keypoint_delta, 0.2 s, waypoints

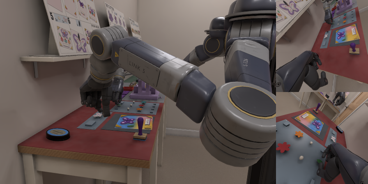R -105 306 1066, 0 100 0, -21 0 -98, 7, tips 17 31 106, 18 63 108, 6 43 74, -10 40 66, -21 39 59. L -104 195 559, 0 100 0, 49 0 -87, 12, tips 18 -28 107, 17 -67 108, 6 -43 74, -10 -40 66, -22 -39 59. Base. Camera 1144, 0 22 98, 100 -1 0

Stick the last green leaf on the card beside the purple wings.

R500510499499499497502500505t500500500i500499500m500500500r500500500l500500500 L500500500503499496498500504t500500500i500500501m500500500r500500500l500500500 B500500500
